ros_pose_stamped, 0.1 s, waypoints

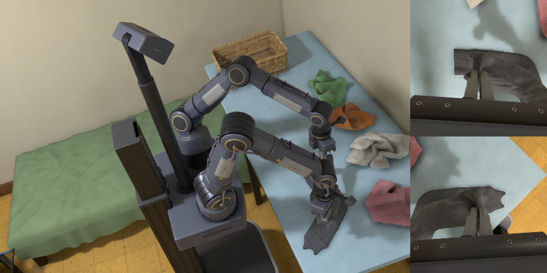R 385 -369 931, -1 0 -100, -76 -65 1, 3. L 492 -122 929, -1 0 -100, 9 -100 0, 4. Base. Camera 40 -1160 2201, 4 73 -68, 94 -25 -22
right_pose: {position: {x: 0.3848, y: -0.3690, z: 0.9315}, orientation: {x: 0.910, y: -0.415, z: -0.003, w: 0.002}}
right_gripper: {position: 0.0032}
left_pose: {position: {x: 0.4923, y: -0.1224, z: 0.9291}, orientation: {x: 0.999, y: 0.045, z: -0.003, w: 0.000}}
left_gripper: {position: 0.0038}
base: {forward: 0.0000, left: 0.0000, turn_left: 0.000}

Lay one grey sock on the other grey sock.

right_pose: {position: {x: 0.3945, y: -0.3716, z: 0.9244}, orientation: {x: 0.910, y: -0.412, z: -0.012, w: 0.028}}
right_gripper: {position: 0.0035}
left_pose: {position: {x: 0.5012, y: -0.1276, z: 0.9214}, orientation: {x: 0.999, y: 0.045, z: -0.003, w: -0.028}}
left_gripper: {position: 0.0037}
base: {forward: -0.0002, left: 0.0005, turn_left: 0.000}
